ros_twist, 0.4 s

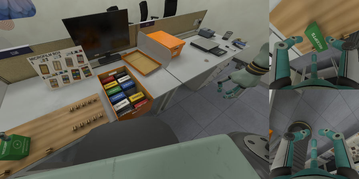R 291 -544 230, -2 1 -100, -86 -50 1, 28, tips 0 -22 147, 19 11 147, -19 11 147. L 257 609 146, 0 0 -100, 35 -94 0, 71, tips 0 44 146, 38 -22 146, -37 -21 146. Base. Head -10 52. Camera 96 -13 624, 60 -11 -79, -17 -98 0

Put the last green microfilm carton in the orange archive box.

right_twist: {linear: {x: 0.000, y: 0.000, z: 0.000}, angular: {x: 0.00, y: 0.00, z: 0.00}}
right_gripper: {position: 0.028}
right_thumb: {thumb_x: 0.000, thumb_y: 0.000, thumb_z: 0.000}
right_index: {index_x: 0.000, index_y: 0.000, index_z: 0.000}
right_middle: {middle_x: 0.000, middle_y: 0.000, middle_z: 0.000}
left_twist: {linear: {x: 0.001, y: -0.002, z: -0.070}, angular: {x: 0.00, y: 0.00, z: -0.01}}
left_gripper: {position: 0.071}
left_thumb: {thumb_x: 0.000, thumb_y: 0.000, thumb_z: 0.000}
left_index: {index_x: 0.000, index_y: 0.000, index_z: 0.000}
left_middle: {middle_x: 0.000, middle_y: 0.000, middle_z: 0.000}
cmd_vel: {linear: {x: 0.000, y: 0.000}, angular: {z: 0.000}}
head: {pan: 0.00, tilt: 0.00}
